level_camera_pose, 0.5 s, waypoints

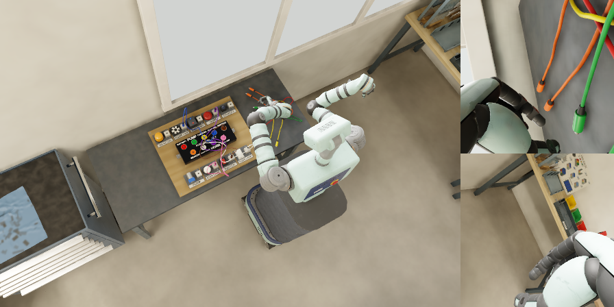R 881 1635 948, 16 97 -20, 79 0 61, 11, tips 13 23 104, 13 55 105, 5 37 62. L 308 1819 961, -73 69 3, -4 0 -100, 11, tips 13 -23 104, 13 -56 105, 5 -37 62. Base. Camera 2694, 7 94 33, 100 -7 0
R720909487516597480579500561011t500500500i500500500m500500500 L577955490427569503496500400011t500500500i500500500m500500500 B500500500

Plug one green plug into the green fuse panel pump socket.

Ri499501500 L577966491428569503496500400011t500499500
